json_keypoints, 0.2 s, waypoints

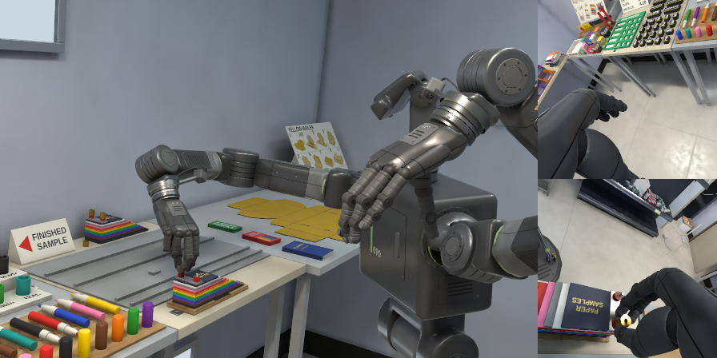R 501 -134 93, 0 0 -100, -34 94 0, 7, tips 15 36 124, 23 58 125, 6 59 124, -10 43 55, -22 42 51. L 382 494 354, 0 0 -100, -100 0 0, 96, tips 15 12 123, 21 -106 124, 4 -106 125, -13 -107 122, -28 -104 102. Base. Camera 788 1195 556, -32 -93 -19, -95 31 10
{"right": {"points": [501.9, -133.7, 212.8, 506.0, -147.0, 92.8, 496.8, -121.5, 92.8], "thumb": [14.9, 36.3, 123.9], "index": [23.4, 58.2, 125.1], "middle": [5.6, 58.6, 124.4], "ring": [-9.7, 42.9, 55.5], "little": [-21.8, 42.2, 50.8]}, "left": {"points": [381.9, 494.5, 474.1, 323.7, 494.2, 354.1, 439.7, 494.2, 354.0], "thumb": [15.0, 12.0, 123.1], "index": [21.1, -105.6, 124.2], "middle": [4.0, -106.2, 125.3], "ring": [-12.6, -106.9, 121.5], "little": [-28.2, -104.4, 102.2]}, "base": [0.0, 0.0, 0.000]}

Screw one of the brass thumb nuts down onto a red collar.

{"right": {"points": [501.1, -134.5, 212.1, 499.1, -144.7, 92.2, 501.6, -124.8, 92.1], "thumb": [15.4, 44.7, 121.4], "index": [22.5, 54.1, 123.1], "middle": [6.2, 55.1, 123.0], "ring": [-9.9, 43.1, 55.2], "little": [-21.4, 42.2, 50.8]}, "left": {"points": [381.2, 494.5, 474.0, 323.1, 494.3, 354.0, 439.1, 494.3, 354.0]}}
